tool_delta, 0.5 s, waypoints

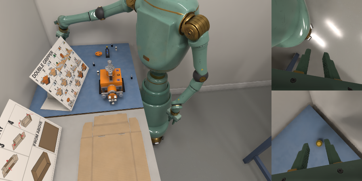R -600 758 1304, -36 93 13, 37 1 93, 37. L 332 1155 788, 0 100 0, 63 0 -78, 30. Base. Camera 1638, 2 71 70, 100 -3 0

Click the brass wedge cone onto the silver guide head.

R479502555499499500500 L500500500 B500500500
